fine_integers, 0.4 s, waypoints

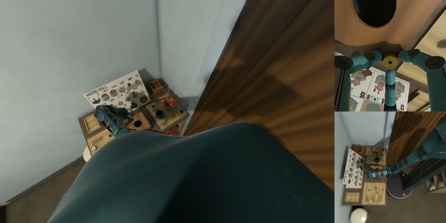R 523 52 911, 2 1 -100, -1 100 1, 34, tips 0 -25 152, 22 13 152, -22 13 152. Base. Camera 83 -34 1702, 38 -25 -89, -55 -84 0
52264,5235,91114,-214,31196,87,3396,0,-2550,15219,2183,1260,15249,-2176,1256,15228,0,0,0

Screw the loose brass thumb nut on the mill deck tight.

52187,5161,91063,-14049,27879,-116,3413,0,-2482,15203,2146,1208,15196,-2175,1225,15174,0,0,-1
